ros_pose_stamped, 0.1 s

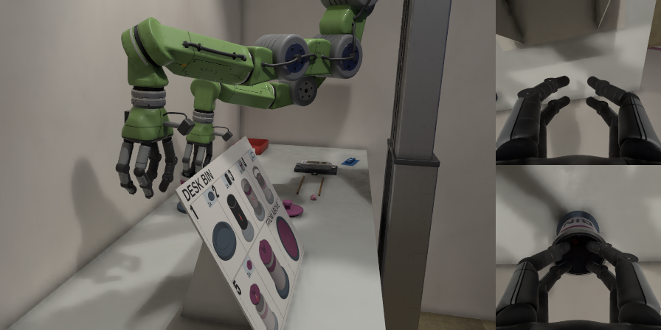R 482 156 112, 14 0 -99, 0 100 0, 24, tips 18 -20 146, 18 21 147, -18 20 147, -18 -20 147. L 416 610 211, 6 -1 -100, 21 98 0, 26, tips 19 21 146, 18 -21 147, -18 -21 147, -18 21 146. Base. Camera 61 1347 465, 21 -94 -26, -97 -22 2
right_pose: {position: {x: 0.4820, y: 0.1561, z: 0.1116}, orientation: {x: -0.002, y: 0.998, z: 0.001, w: 0.069}}
right_gripper: {position: 0.0244}
right_thumb: {thumb_x: 0.0183, thumb_y: -0.0196, thumb_z: 0.1462}
right_index: {index_x: 0.0184, index_y: 0.0208, index_z: 0.1468}
right_middle: {middle_x: -0.0184, middle_y: 0.0201, middle_z: 0.1467}
right_ring: {ring_x: -0.0184, ring_y: -0.0198, ring_z: 0.1467}
left_pose: {position: {x: 0.4163, y: 0.6103, z: 0.2110}, orientation: {x: 0.103, y: 0.994, z: -0.001, w: 0.028}}
left_gripper: {position: 0.0260}
left_thumb: {thumb_x: 0.0188, thumb_y: 0.0206, thumb_z: 0.1462}
left_index: {index_x: 0.0184, index_y: -0.0214, index_z: 0.1466}
left_middle: {middle_x: -0.0184, middle_y: -0.0212, middle_z: 0.1470}
left_ring: {ring_x: -0.0184, ring_y: 0.0211, ring_z: 0.1463}
base: {forward: 0.0000, left: 0.0000, turn_left: 0.000}

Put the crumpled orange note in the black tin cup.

right_pose: {position: {x: 0.4819, y: 0.1539, z: 0.1237}, orientation: {x: -0.001, y: 0.998, z: 0.001, w: 0.069}}
right_gripper: {position: 0.0324}
right_thumb: {thumb_x: 0.0183, thumb_y: -0.0246, thumb_z: 0.1462}
right_index: {index_x: 0.0184, index_y: 0.0268, index_z: 0.1468}
right_middle: {middle_x: -0.0184, middle_y: 0.0241, middle_z: 0.1468}
right_ring: {ring_x: -0.0184, ring_y: -0.0248, ring_z: 0.1467}
left_pose: {position: {x: 0.4162, y: 0.6103, z: 0.2110}, orientation: {x: 0.103, y: 0.994, z: -0.001, w: 0.028}}
left_gripper: {position: 0.0264}
left_thumb: {thumb_x: 0.0188, thumb_y: 0.0203, thumb_z: 0.1461}
left_index: {index_x: 0.0184, index_y: -0.0221, index_z: 0.1471}
left_middle: {middle_x: -0.0184, middle_y: -0.0211, middle_z: 0.1470}
left_ring: {ring_x: -0.0184, ring_y: 0.0216, ring_z: 0.1472}
base: {forward: 0.0000, left: -0.0001, turn_left: 0.000}
